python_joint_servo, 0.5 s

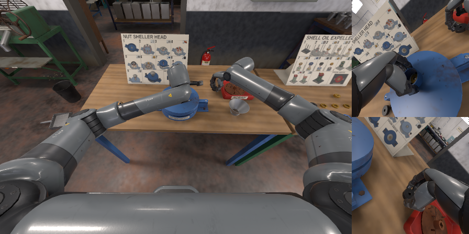R joints 50 54 -51 82 65 -51 13, 711 -249 54, -1 0 -100, 93 38 0, 26, tips 16 24 123, 25 67 125, 6 66 124, -13 40 61. L joints 55 28 -60 101 24 -90 77, 603 -18 99, 2 -1 -100, -100 -9 -2, 45, tips 16 -14 124, 26 -76 125, 6 -75 125, -14 -43 56. Torso joints 627. Base. Head 0 54. Camera 124 0 552, 58 0 -81, 0 -100 0
right.servo_j([0.878, 0.948, -0.892, 1.426, 1.129, -0.887, 0.230])
right.gripper.move(0.026)
right.move_thumb(0.016, 0.024, 0.123)
right.move_index(0.025, 0.067, 0.125)
right.move_middle(0.006, 0.066, 0.124)
right.move_ring(-0.013, 0.040, 0.061)
left.servo_j([0.952, 0.485, -1.040, 1.760, 0.424, -1.567, 1.341])
left.gripper.move(0.045)
left.move_thumb(0.016, -0.014, 0.124)
left.move_index(0.026, -0.076, 0.125)
left.move_middle(0.006, -0.075, 0.125)
left.move_ring(-0.014, -0.043, 0.056)
torso.move(0.627)
base.move(0.000, 0.000, 0.000)
head.move(0.001, 0.948)

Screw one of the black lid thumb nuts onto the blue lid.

right.servo_j([0.887, 0.955, -0.885, 1.436, 1.137, -0.903, 0.232])
right.gripper.move(0.011)
right.move_thumb(0.018, 0.043, 0.118)
right.move_index(0.024, 0.055, 0.122)
right.move_middle(0.006, 0.057, 0.121)
right.move_ring(-0.013, 0.042, 0.056)
left.servo_j([0.952, 0.486, -1.038, 1.765, 0.425, -1.571, 1.341])
left.gripper.move(0.031)
left.move_thumb(0.019, -0.045, 0.117)
left.move_index(0.025, -0.060, 0.122)
left.move_middle(0.006, -0.061, 0.120)
head.move(0.003, 0.947)
